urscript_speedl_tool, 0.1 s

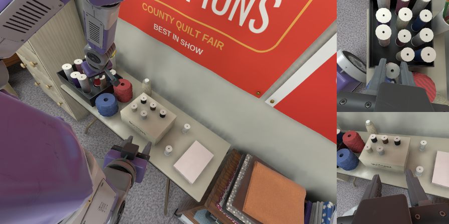R -21 457 193, 21 60 77, 97 0 -26, 48. L -233 510 508, -34 87 36, 73 0 68, 26. Camera 667, 12 81 57, 99 -15 0

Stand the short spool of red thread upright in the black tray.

speedl(in_tool([0.000, -0.001, 0.001, 0.00, 0.00, 0.00]), a=5) # right
rq_move(126) # right
speedl(in_tool([0.049, -0.044, 0.087, 0.22, 0.06, -0.35]), a=5) # left
rq_move(197) # left
